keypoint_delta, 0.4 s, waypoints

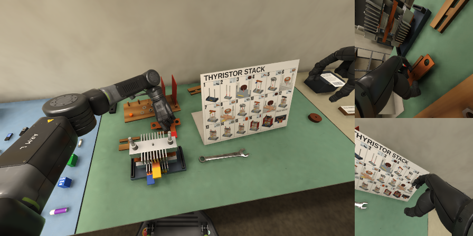R 401 248 303, 0 100 0, 0 0 100, 70, tips 15 4 124, 24 89 125, 7 89 125, -10 40 66, -22 39 59. L -44 547 391, 36 93 7, -16 -2 99, 16, tips 17 -26 106, 17 -71 108, 6 -44 68, -10 -40 60, -21 -39 55. Base. Head 0 48. Camera 561, 0 79 62, 100 0 0

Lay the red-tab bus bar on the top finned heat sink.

R500500499500499505500499496t500500500i500500500m500500500r500500500l500500500 L500466499502500487497500516t501487496i502517492m500500496r500499497l500499497 B500500500 E501500
